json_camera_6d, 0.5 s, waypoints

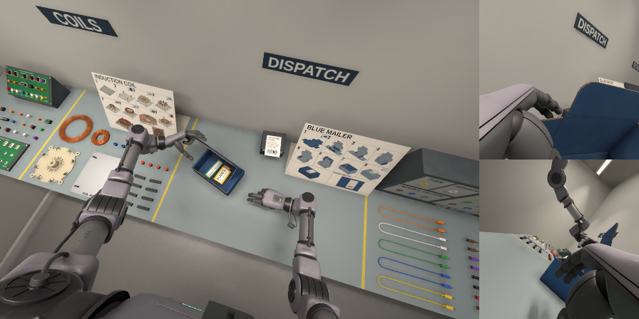R 81 197 869, -56 13 82, -77 -45 -46, 72, tips 15 3 125, 24 90 126, 5 90 125, -11 40 66, -27 38 60. L -190 -51 825, 77 52 38, -54 84 -5, 88, tips 14 5 124, 25 -98 125, 5 -99 125, -11 -39 66, -27 -37 60. Base. Camera 1788, 0 -36 -93
{"right": {"position": [0.081, 0.197, 0.869], "rotation": [-0.308, 0.885, -0.348, -0.767, -0.448, -0.459], "gripper": 0.072, "thumb": [0.015, 0.003, 0.125], "index": [0.024, 0.090, 0.126], "middle": [0.005, 0.090, 0.125], "ring": [-0.011, 0.040, 0.066], "little": [-0.027, 0.038, 0.060]}, "left": {"position": [-0.190, -0.051, 0.825], "rotation": [0.344, 0.164, -0.925, -0.538, 0.841, -0.051], "gripper": 0.088, "thumb": [0.014, 0.005, 0.124], "index": [0.025, -0.098, 0.125], "middle": [0.005, -0.099, 0.125], "ring": [-0.011, -0.039, 0.066], "little": [-0.027, -0.037, 0.060]}, "base": [0.000, 0.000, 0.000]}

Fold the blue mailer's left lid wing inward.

{"right": {"position": [0.081, 0.197, 0.869], "rotation": [-0.308, 0.885, -0.348, -0.767, -0.448, -0.459], "gripper": 0.072, "thumb": [0.015, 0.003, 0.124], "index": [0.024, 0.090, 0.126], "middle": [0.005, 0.090, 0.125], "ring": [-0.011, 0.040, 0.066], "little": [-0.027, 0.038, 0.060]}, "left": {"position": [-0.201, -0.059, 0.810], "rotation": [0.345, 0.165, -0.924, -0.537, 0.842, -0.051], "gripper": 0.088, "thumb": [0.015, 0.005, 0.124], "index": [0.025, -0.098, 0.125], "middle": [0.005, -0.099, 0.125], "ring": [-0.011, -0.040, 0.066], "little": [-0.027, -0.037, 0.060]}, "base": [0.000, 0.000, 0.000]}
